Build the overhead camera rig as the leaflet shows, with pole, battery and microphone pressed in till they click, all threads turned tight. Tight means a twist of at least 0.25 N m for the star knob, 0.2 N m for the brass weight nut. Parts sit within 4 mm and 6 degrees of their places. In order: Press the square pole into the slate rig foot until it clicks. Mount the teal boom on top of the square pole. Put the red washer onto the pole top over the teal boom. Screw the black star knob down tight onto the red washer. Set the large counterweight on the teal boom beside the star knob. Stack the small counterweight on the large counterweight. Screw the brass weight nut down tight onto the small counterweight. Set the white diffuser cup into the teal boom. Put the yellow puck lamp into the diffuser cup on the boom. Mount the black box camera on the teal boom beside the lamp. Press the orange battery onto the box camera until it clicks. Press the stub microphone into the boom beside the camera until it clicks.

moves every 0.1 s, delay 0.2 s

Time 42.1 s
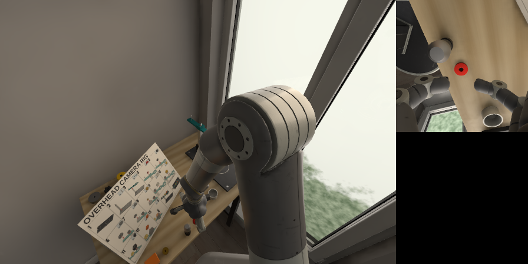C541 R502693326500600500462500593038t500468657i530622659m500529660r470624657e528534294

R501521500
R500516500
R500509500
R500503500
R500500500
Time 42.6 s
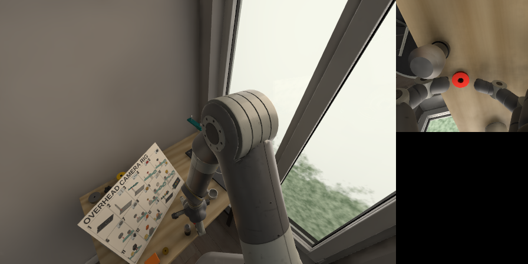C541 R502704326500600500462500593038t500468658i530622660m500529660r470624657e521541304

hold
hold
Rt500505500i500503497m500496500
hold
Rm500495500
Rt500503500m500496500
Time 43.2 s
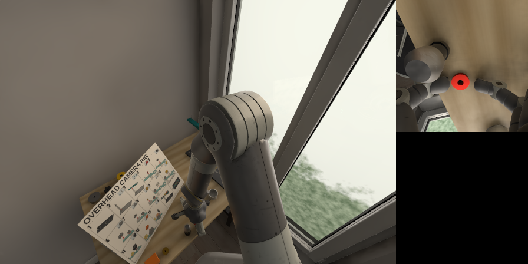C541 R502704326499600500462500593037t500469658i530622660m500529660r470624657e521541304

Rt500502500m500496500
Rt500502500m500496500
Rt500503500m500496500
Rt500504500m500496500
Rt500504500m500496500
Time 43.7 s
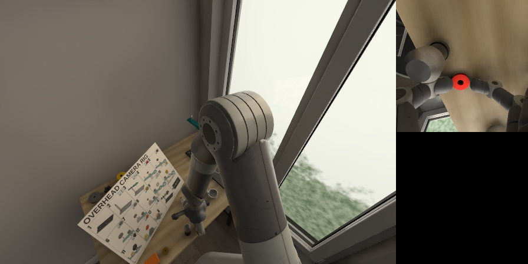C541 R502704326499600500462500593024t500474658i530621661m500522660r470624657e521541304

Rt500499500m500499500
Rt500501498i500502498m500496498r500498502
Ri500499500r500494505
Rt500503499i500498502m500495498r500493506
Rt500503499i500498502r500492506
Ri500499501r500492506
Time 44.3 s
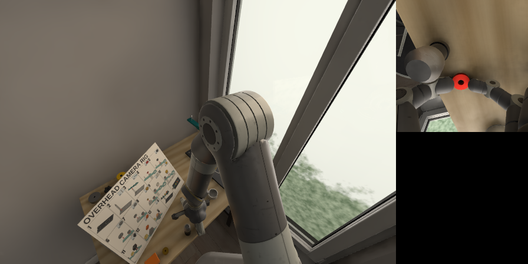C541 R502704326499600500462500593021t500475657i530618663m500519659r470621660e521541304

Rt500504499i500498501m500495498r500492506
Ri500496503m500494498r500492505
Rt500505498i500495503m500493497r500492505
Ri500492505m500492497r500492505
Ri500492505r500492505
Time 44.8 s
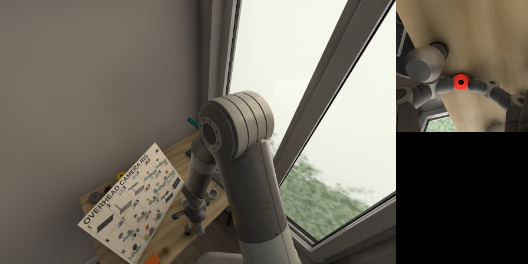C541 R502704327499600501462499593020t500476658i530616665m500519660r470614665e521541304

Ri500492505r500492505
R501501498i500492505r500492505
R501497498
R501491499498501499500i500492505r500492505
R501484501i500492505r500492505
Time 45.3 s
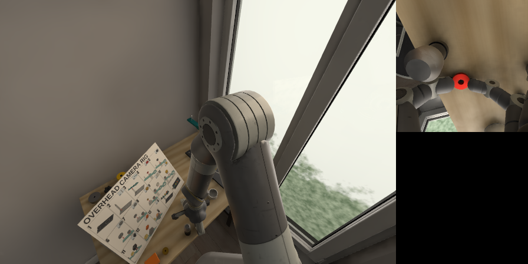C541 R502704327499600502462498593020t500476658i530610668m500519660r470610668e521540303

R502476504i500493504r500491504
R505465509499502500500
R507456516499505500500r500494502
R509453523499507500500
R509454530499509500500
